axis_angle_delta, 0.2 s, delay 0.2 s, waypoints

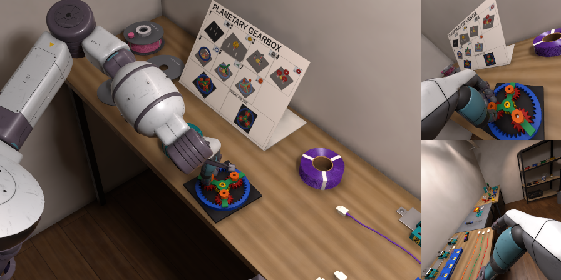R 646 -413 273, 77 14 -62, 16 -99 -2, 119, tips 21 -14 152, 30 130 154, 6 130 155. L 673 206 54, 0 1 -100, -56 -83 -1, 14, tips 21 -41 153, 35 -76 155, 9 -75 153. Base. Camera 318 -625 1143, 27 63 -72, 92 -39 0

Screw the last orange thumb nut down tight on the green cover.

right position: 0.0 0.1 0.1; rotation: -0.53 0.08 -0.85 0.1; thumb: 0.0 0.0 0.0; middle: 0.0 0.0 0.0
left position: 0.2 0.4 0.0; rotation: 0.00 0.00 -1.00 49.7; gripper: 0.0; thumb: 0.2 -1.5 -0.4; index: -0.2 1.0 -0.3; middle: 0.0 0.4 -0.2
base: 0.0 0.0 0.0
